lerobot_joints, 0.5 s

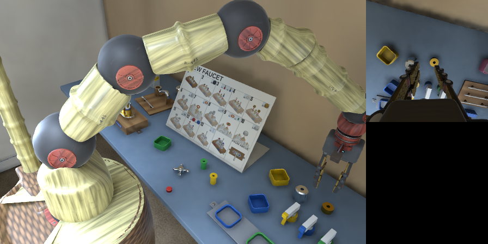R joints 29 42 23 63 0 52 -43, 665 -349 109, -1 1 -100, 23 -97 -1, 42. Torso joints 284. Base. Camera -94 -550 809, 52 62 -59, 76 -65 0
{"j1.pos": 28.9, "j2.pos": 42.5, "j3.pos": 22.8, "j4.pos": 63.3, "j5.pos": 0.2, "j6.pos": 51.7, "j7.pos": -42.5, "grip.pos": 32, "t1.pos": 284.1, "forward.pos": 0.0, "left.pos": 0.0, "turn_left.pos": 0.0}

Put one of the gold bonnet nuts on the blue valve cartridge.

{"j1.pos": 30.6, "j2.pos": 48.6, "j3.pos": 22.7, "j4.pos": 59.1, "j5.pos": 0.1, "j6.pos": 49.2, "j7.pos": -43.5, "grip.pos": 42, "t1.pos": 284.1, "forward.pos": 0.0, "left.pos": 0.0, "turn_left.pos": 0.0}
